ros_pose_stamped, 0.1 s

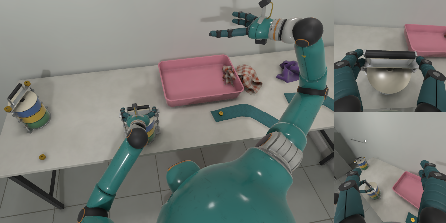R 386 -376 573, 93 22 -29, 20 -98 -9, 126, tips 0 -75 146, 12 74 147, -12 74 147. L 522 -82 211, 74 -47 -49, -52 -85 2, 117, tips 0 68 146, 12 -66 147, -12 -66 147. Base. Camera -2 184 987, 46 -37 -81, -63 -78 0
right_pose: {position: {x: 0.3858, y: -0.3755, z: 0.5728}, orientation: {x: -0.802, y: -0.052, z: -0.587, w: 0.096}}
right_gripper: {position: 0.1261}
right_thumb: {thumb_x: 0.0000, thumb_y: -0.0749, thumb_z: 0.1456}
right_index: {index_x: 0.0115, index_y: 0.0736, index_z: 0.1467}
right_middle: {middle_x: -0.0115, middle_y: 0.0736, middle_z: 0.1467}
left_pose: {position: {x: 0.5217, y: -0.0824, z: 0.2106}, orientation: {x: 0.832, y: -0.230, z: 0.483, w: 0.147}}
left_gripper: {position: 0.1165}
left_thumb: {thumb_x: 0.0000, thumb_y: 0.0676, thumb_z: 0.1459}
left_index: {index_x: 0.0115, index_y: -0.0665, index_z: 0.1467}
left_middle: {middle_x: -0.0115, middle_y: -0.0656, middle_z: 0.1470}
base: {forward: 0.0000, left: 0.0000, turn_left: 0.000}

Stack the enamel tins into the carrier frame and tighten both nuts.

right_pose: {position: {x: 0.3859, y: -0.3755, z: 0.5726}, orientation: {x: -0.802, y: -0.052, z: -0.587, w: 0.096}}
left_pose: {position: {x: 0.5187, y: -0.0813, z: 0.2136}, orientation: {x: 0.832, y: -0.230, z: 0.483, w: 0.147}}
left_gripper: {position: 0.1163}
left_thumb: {thumb_x: 0.0000, thumb_y: 0.0666, thumb_z: 0.1460}
left_index: {index_x: 0.0115, index_y: -0.0661, index_z: 0.1468}
left_middle: {middle_x: -0.0115, middle_y: -0.0657, middle_z: 0.1469}
base: {forward: 0.0002, left: 0.0001, turn_left: 0.000}
